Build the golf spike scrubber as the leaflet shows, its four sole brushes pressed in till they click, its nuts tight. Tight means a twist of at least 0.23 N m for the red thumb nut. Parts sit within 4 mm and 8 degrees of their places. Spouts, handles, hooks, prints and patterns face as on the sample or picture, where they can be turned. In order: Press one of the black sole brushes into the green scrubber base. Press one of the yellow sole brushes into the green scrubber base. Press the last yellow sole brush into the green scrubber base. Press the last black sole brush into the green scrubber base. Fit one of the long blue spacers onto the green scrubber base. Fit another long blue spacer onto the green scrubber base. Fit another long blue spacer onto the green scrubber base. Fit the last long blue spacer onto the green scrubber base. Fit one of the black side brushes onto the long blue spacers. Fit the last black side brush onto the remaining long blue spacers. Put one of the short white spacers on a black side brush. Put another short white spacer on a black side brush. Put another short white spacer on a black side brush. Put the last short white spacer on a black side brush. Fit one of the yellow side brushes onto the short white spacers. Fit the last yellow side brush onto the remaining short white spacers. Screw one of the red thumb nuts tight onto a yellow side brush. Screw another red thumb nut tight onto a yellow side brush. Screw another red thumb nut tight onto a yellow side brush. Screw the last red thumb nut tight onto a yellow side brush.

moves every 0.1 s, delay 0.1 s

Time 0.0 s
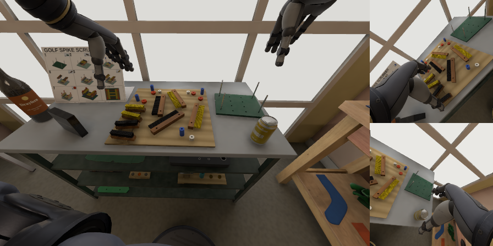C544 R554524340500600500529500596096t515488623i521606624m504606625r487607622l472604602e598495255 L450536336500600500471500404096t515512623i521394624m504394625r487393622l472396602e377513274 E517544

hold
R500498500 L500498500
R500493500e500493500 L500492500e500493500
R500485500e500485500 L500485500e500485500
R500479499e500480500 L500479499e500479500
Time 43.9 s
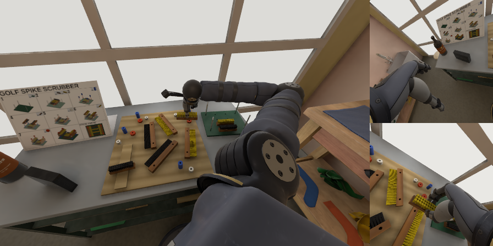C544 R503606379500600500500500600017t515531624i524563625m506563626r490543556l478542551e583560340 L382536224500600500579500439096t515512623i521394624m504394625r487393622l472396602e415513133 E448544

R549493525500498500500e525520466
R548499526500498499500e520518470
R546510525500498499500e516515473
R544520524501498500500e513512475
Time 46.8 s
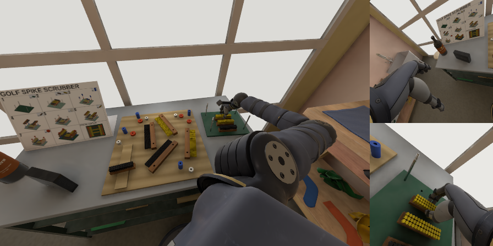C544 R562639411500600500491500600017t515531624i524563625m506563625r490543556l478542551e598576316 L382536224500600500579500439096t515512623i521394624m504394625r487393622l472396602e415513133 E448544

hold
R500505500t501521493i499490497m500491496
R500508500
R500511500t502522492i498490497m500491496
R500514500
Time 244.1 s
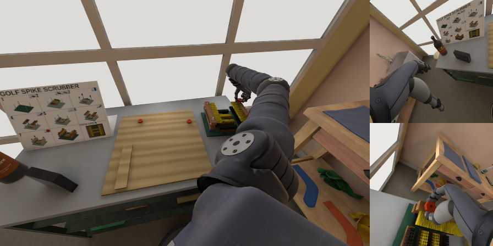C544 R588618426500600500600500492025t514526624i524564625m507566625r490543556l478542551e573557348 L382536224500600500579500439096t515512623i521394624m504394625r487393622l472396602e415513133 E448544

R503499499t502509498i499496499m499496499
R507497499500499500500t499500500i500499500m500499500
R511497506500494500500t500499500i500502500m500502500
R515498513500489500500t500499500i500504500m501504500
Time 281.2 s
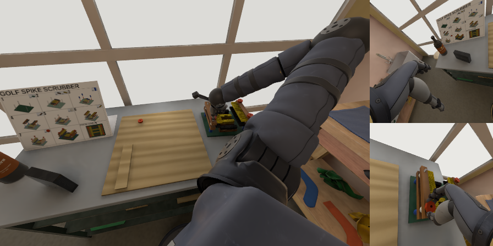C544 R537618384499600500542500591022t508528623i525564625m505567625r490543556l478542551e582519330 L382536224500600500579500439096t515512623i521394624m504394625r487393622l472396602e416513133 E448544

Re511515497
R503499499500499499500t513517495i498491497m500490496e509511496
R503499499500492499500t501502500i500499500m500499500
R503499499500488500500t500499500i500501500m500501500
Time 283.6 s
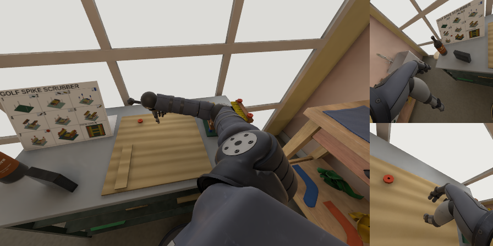C544 R457626390501600499512501599041t514519624i524575625m506575626r490540566l479539560e533589354 L382536224500600500579500439096t515512623i521394624m504394625r487393622l472396602e415513133 E448544

R450511521501498501500
R450511522501498501500
R451512521501498501500
R459513518
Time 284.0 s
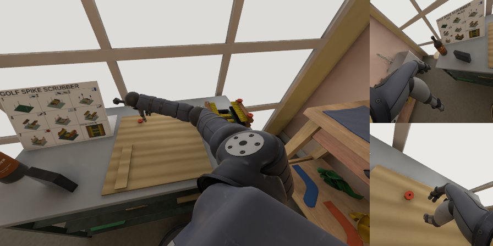C544 R435631398501600499510501600041t515519624i524575625m506575626r490540566l479539560e510589351 L382536224500600500579500439096t515512623i521394624m504394625r487393622l472396602e415513133 E448544

R474516512501499501500
R488515507
R497508504
hold
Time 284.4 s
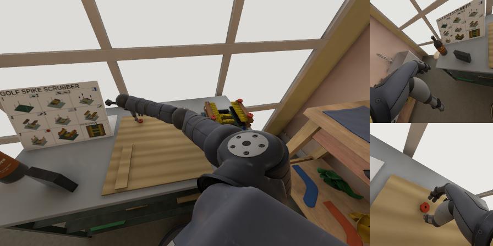C544 R422637404500600499508501600041t515519624i524575625m506575626r490540566l479539560e495588347 L382536224500600500579500439096t515512623i521394624m504394625r487393622l472396602e415513133 E448544

hold
hold
R500508499
R501516499
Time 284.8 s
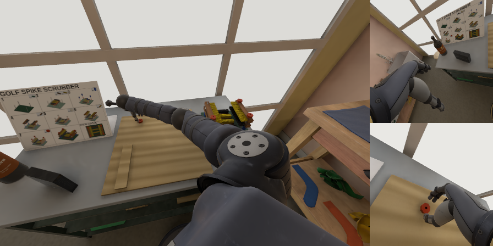C544 R422638404500600500508500600041t515519624i524575625m506575626r490540566l479539560e495588346 L382536224500600500579500439096t515512623i521394624m504394625r487393622l472396602e415513133 E448544

R501518500
R501516501
R501510500
hold
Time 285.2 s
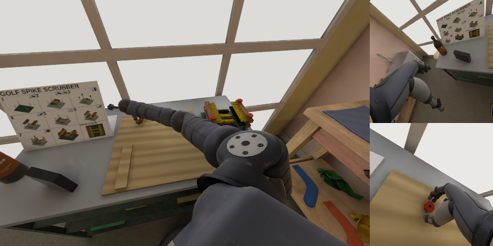C544 R422645404500600500508500600041t515519624i524575625m506575626r490540566l479539560e494591345 L382536224500600500579500439096t515512623i521394624m504394625r487393622l472396602e415513133 E448544

hold
Rm501499499
Rt500503500i500496500m501495499
Rt500504500i500495500m500495500
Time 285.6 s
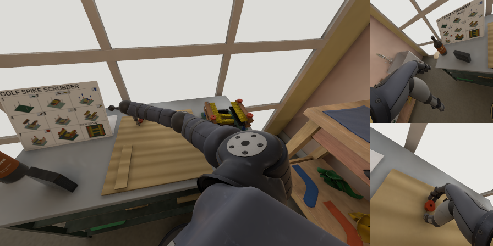C544 R422645404500600500508500600041t515519624i524575625m506575625r490540566l479539560e494591345 L382536224500600500579500439096t515512623i521394624m504394625r487393622l472396602e415513133 E448544

Rm500496500
Rt500504500i500495500m500496500
Ri500495500m500495500
Rt500504500i500495500
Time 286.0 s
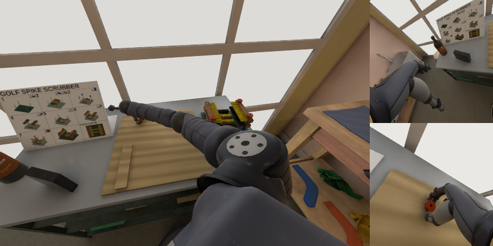C544 R422645404500600500508500600031t515523624i524569625m506569625r490540566l479539560e494591345 L382536224500600500579500439096t515512623i521394624m504394625r487393622l472396602e415513133 E448544

Rt500504500i500495500m500495500
Rt501500500i500499500m500499500
Rt501506499i499497499m500498499l500500499
Rt501513497i499495498m500496498r500500497l500500497
R500499500t501517496i499493498m500494497
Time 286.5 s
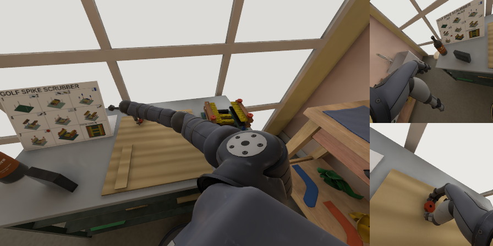C544 R422645404500600500508500600027t515524624i524566626m506566625r490540566l479539559e494591345 L382536224500600500579500439096t515512623i521394624m504394625r487393622l472396602e415513133 E448544

R502489501t501515496r500500497l501500497
R506478501500502500500t501515496i499491498m499493498r500500497l501501498
R520473503500508500500l501501498
R536474505500513500500r500500497l500500498
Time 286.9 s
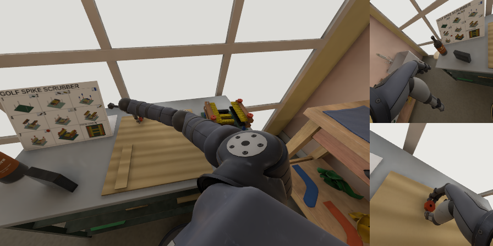C544 R424641404500600500509500600025t515526624i524566625m506566625r491540562l479540556e496590346 L382536224500600500579500439096t515512623i521394624m504394625r487393622l472396602e415513133 E448544

R547479507500516500500l500500498
R550484508500518500500r499501497l500500498
R552487508499519499500
R551487508499519499500l500501498
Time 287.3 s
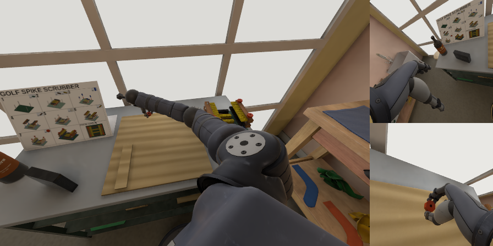C544 R441631407499600501531499595025t515526624i524566625m506565625r490540558l479540553e509590351 L382536224500600500579500439096t515512623i521394624m504394625r487393622l472396602e415513133 E448544

R551487507499518500500e531495507
R551487507500518500500r500501499l500501499e531493507
R552487508500519499500
R551487508499519499500
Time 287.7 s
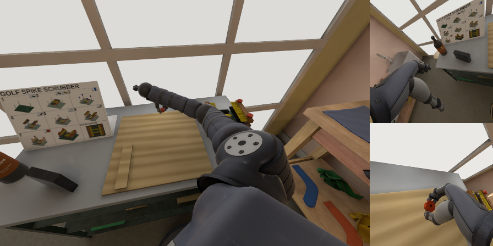C544 R464626410500600500556500583025t515526624i524566625m506565625r490541557l478541551e523588354 L382536224500600500579500439096t515512623i521394624m504394625r487393622l472396602e415513133 E448544

R551487508499518500500r500502499
R551487508500518500500
R551487507500518499500e528488502
R551486507500518499500e530477504
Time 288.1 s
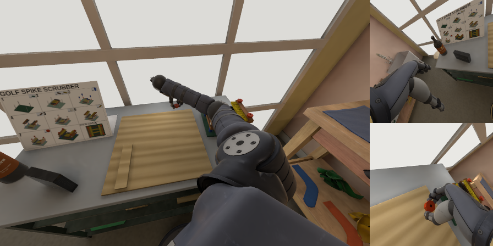C544 R486620414499600500577500564025t515526624i524566625m506565625r490543556l478542551e535585355 L382536224500600500579500439096t515512623i521394624m504394625r487393622l472396602e415513133 E448544

R551486508500518500500e531470504
R551486508499518500500e529470502
R551486507499518500500e526474500
R551486507500519500500e524476498
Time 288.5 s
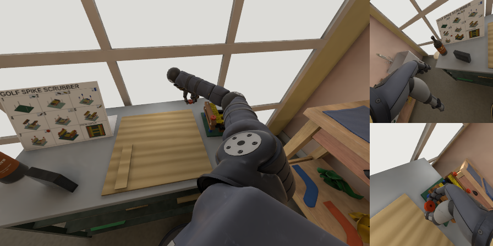C544 R508614417500600500591500541025t515526624i524566625m506565625r490543556l478542551e548574356 L382536224500600500579500439096t515512623i521394624m504394625r487393622l472396602e415513133 E448544

R550487507500518500500e521479497
R546491507500517500500e516483497
R531503505500511500500
R515513502500505499500
